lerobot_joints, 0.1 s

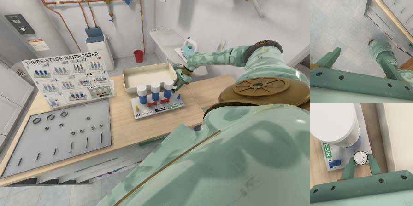R joints 59 84 -84 80 137 -64 -66, 385 -524 65, 19 36 -91, 90 -45 1, 34. L joints -17 87 46 115 160 -149 87, 316 467 334, 0 0 -100, 0 -100 0, 110. Torso joints 405. Base. Head -43 52. Camera 97 -51 575, 44 -42 -79, -69 -73 0
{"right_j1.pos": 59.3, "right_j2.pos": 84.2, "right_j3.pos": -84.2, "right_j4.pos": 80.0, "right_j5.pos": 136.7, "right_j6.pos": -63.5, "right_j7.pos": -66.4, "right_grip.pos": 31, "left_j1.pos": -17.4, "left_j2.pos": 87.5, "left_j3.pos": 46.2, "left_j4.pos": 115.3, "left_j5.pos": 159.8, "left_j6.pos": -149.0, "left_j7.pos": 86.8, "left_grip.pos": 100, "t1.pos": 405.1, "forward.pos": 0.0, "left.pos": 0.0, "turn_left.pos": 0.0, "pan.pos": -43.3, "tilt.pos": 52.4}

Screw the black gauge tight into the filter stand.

{"right_j1.pos": 57.1, "right_j2.pos": 89.9, "right_j3.pos": -85.0, "right_j4.pos": 91.2, "right_j5.pos": 123.9, "right_j6.pos": -46.1, "right_j7.pos": -38.7, "right_grip.pos": 0, "left_j1.pos": -17.4, "left_j2.pos": 87.9, "left_j3.pos": 45.9, "left_j4.pos": 115.2, "left_j5.pos": 159.4, "left_j6.pos": -148.3, "left_j7.pos": 86.3, "left_grip.pos": 100, "t1.pos": 404.9, "forward.pos": 0.1, "left.pos": -0.1, "turn_left.pos": 0.0, "pan.pos": -43.3, "tilt.pos": 52.4}
